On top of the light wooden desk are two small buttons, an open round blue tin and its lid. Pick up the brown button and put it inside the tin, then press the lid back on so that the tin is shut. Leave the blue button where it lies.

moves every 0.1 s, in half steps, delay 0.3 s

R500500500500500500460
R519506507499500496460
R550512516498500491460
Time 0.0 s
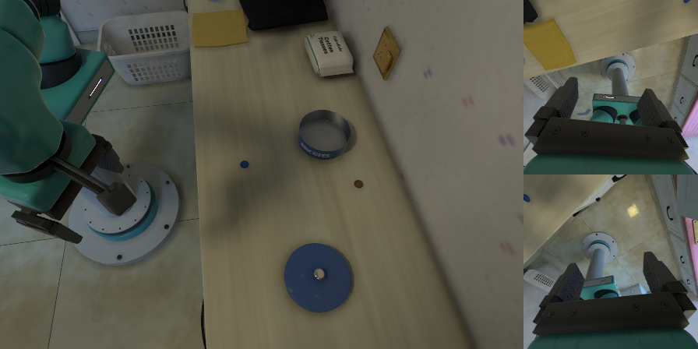C561 R444593293501600500471500404094 L465584409500600500472500404094

R575520523495498488460
R590524529496498485460
R597526531496498485468
R600526531497498487500
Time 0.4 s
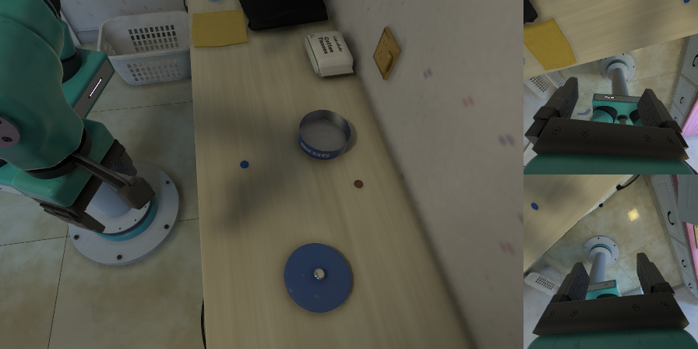C561 R451595295505600499471500404071 L465584409500600500472500404094

R599526534497498487500
R599526534496498485500
R600524531496498485500
R600524531497500484500
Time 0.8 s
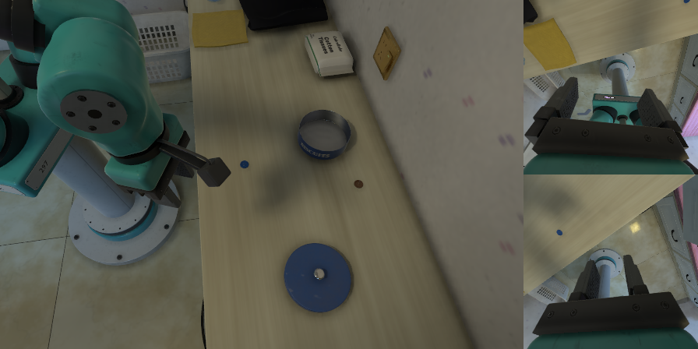C561 R473601302515599496473500404035 L465584409500600500472500404094

R601526533497500484500
R601526533496498485500
R602526534496498485500
R601526533497498484500
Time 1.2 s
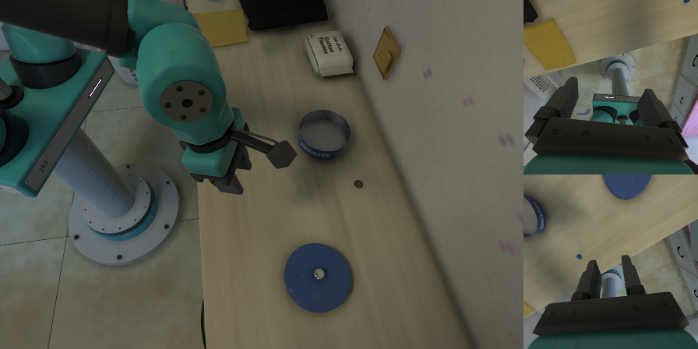C561 R494606309525597493474500404034 L465584409500600500472500404094

R601526533497498484500
R602526531496498485500
R600524531496498485500
R600526531497498484500
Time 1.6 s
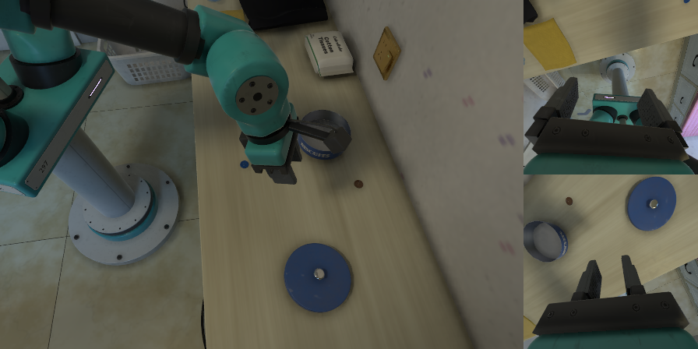C561 R516612316535593491475500403034 L465584409500600500472500404094

R599530534497498484500
R598536532496498485500
R587544529497500487500
R573554522
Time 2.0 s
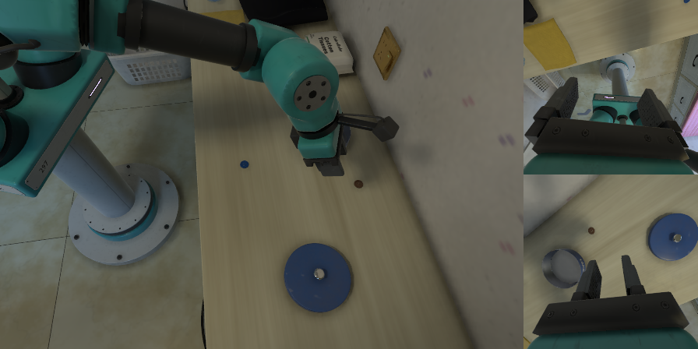C561 R538618323544589490476500403034 L465584409500600500472500404094

R564562519
R548578517
R534584513
R521576506
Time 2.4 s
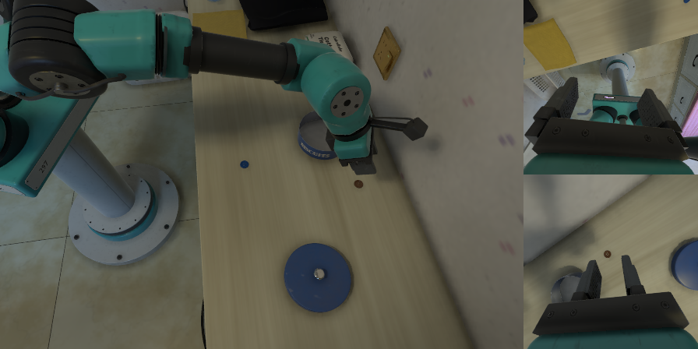C561 R555628329550586488477500403034 L465584409500600500472500404094

R510552502
R504524499
hold
hold
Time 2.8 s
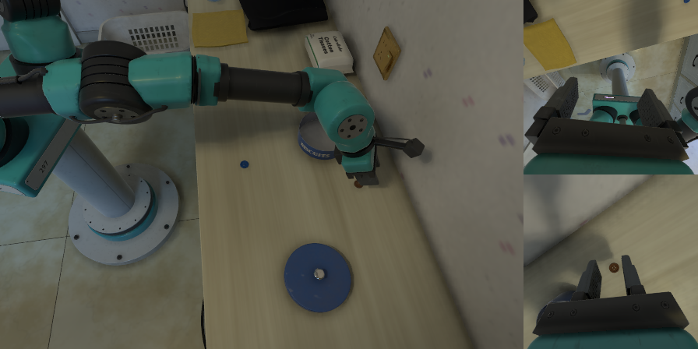C561 R562644331550586488477500403034 L465584409500600500472500404094

R501518502500494500500
R501534502500490500500
R502536499
R502524499500498500500
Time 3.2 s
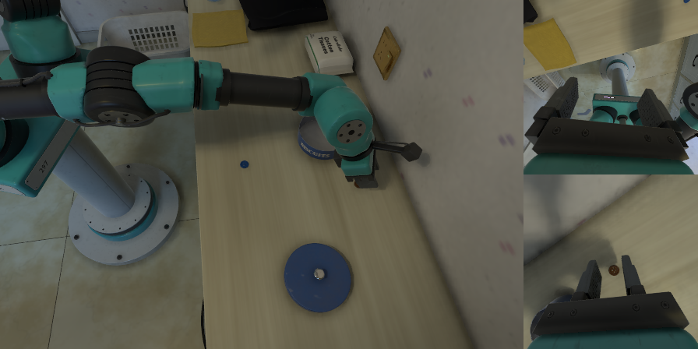C561 R562646331550586488477500403034 L465584409500600500472500404094

R500518500
R500512500
R500508500
hold
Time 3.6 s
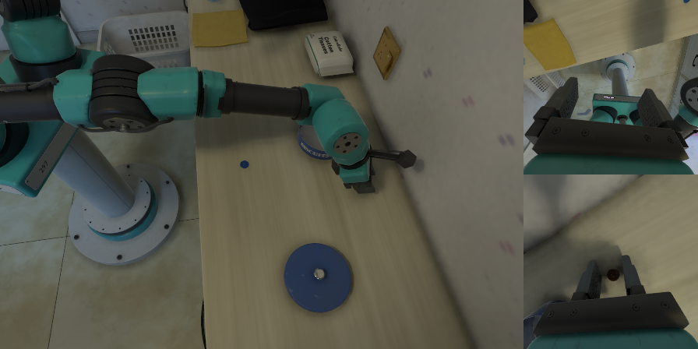C561 R563653331551586490481500402034 L465584409500600500472500404094

hold
R498506501500500500466
R497504500
hold
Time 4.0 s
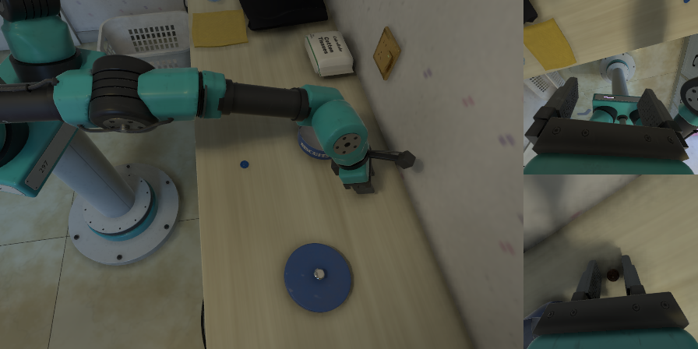C561 R563653331551586490481500402034 L465584409500600500472500404094

hold
hold
R498504501
hold
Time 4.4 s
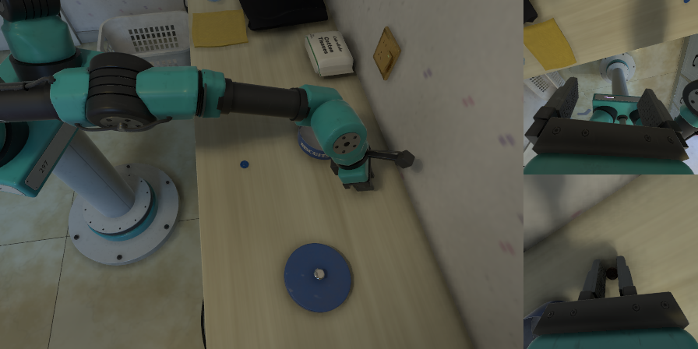C561 R562653331551585490481500402021 L465584409500600500472500404094

hold
R500478503
R498452507501500502500
R486432527501500507500
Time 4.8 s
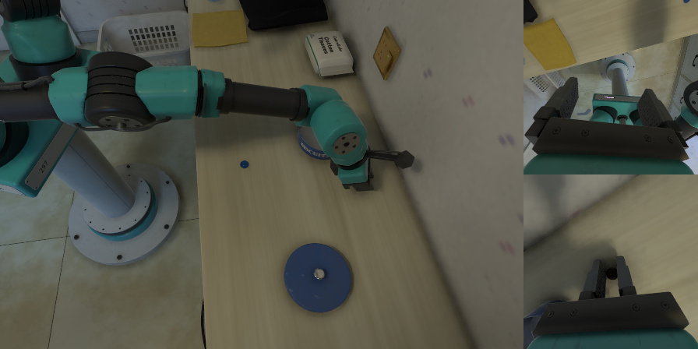C561 R562653331551586490481500402020 L465584409500600500472500404094

R472436550502500514500
R458454575503500519500
R449486588504500520500
R447500595504500517500
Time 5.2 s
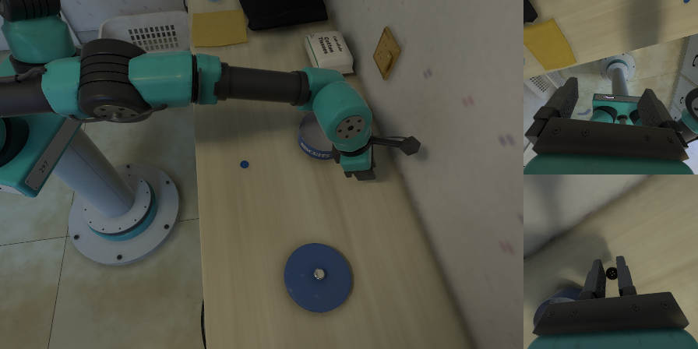C561 R560643335548587491481500402020 L465584409500600500472500404094

R451504588503500513500
R458504575502500509500
R470502554
R485500529
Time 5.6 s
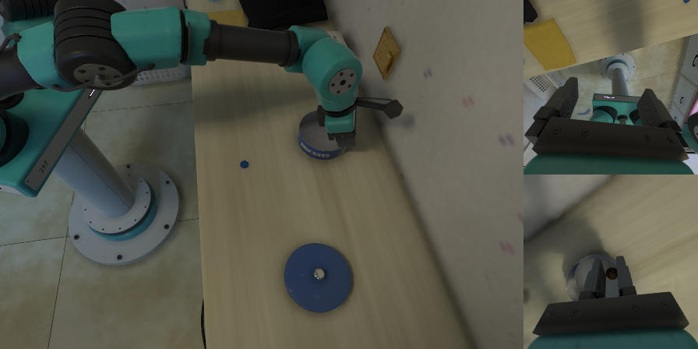C561 R549639354536593493481500402020 L465584409500600500472500404094

R495502510
hold
hold
R500526500
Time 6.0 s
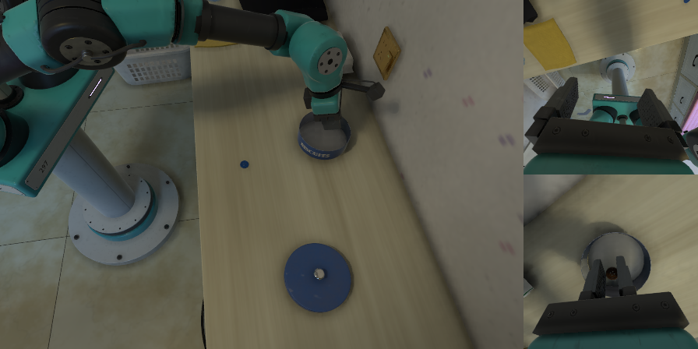C561 R544640364534594494481500402020 L465584409500600500472500404094

R500550500
R500554500
R500538500
R500530500
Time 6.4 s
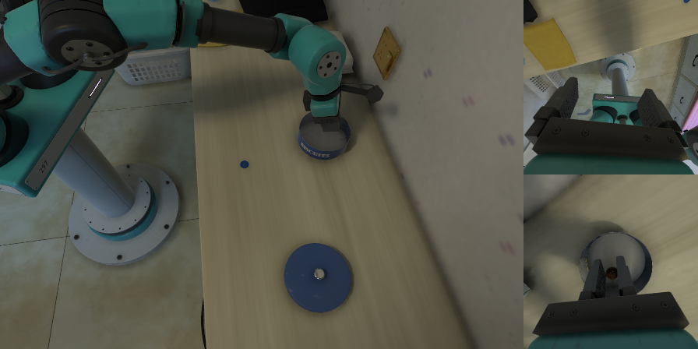C561 R544644364534594494481500402020 L465584409500600500472500404094

R500518500
R500510500
hold
hold
